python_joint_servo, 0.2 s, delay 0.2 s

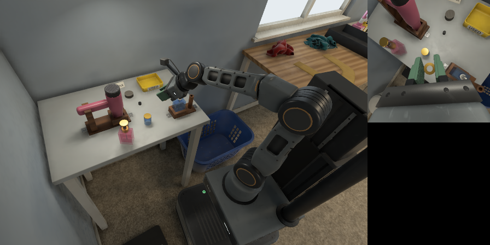R joints 64 -10 119 34 35 132, 299 -361 178, 55 -43 -72, -61 -79 0, 24. Torso joints 290. Base. Camera 488 230 721, -30 -59 -75, -93 35 9
arm.servo_j([1.123, -0.173, 2.075, 0.585, 0.605, 2.301])
arm.gripper.move(0.024)
torso.move(0.290)
base.move(0.000, 0.000, 0.000)

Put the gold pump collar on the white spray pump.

arm.servo_j([1.310, -0.244, 2.153, 0.651, 0.626, 2.199])
arm.gripper.move(0.000)
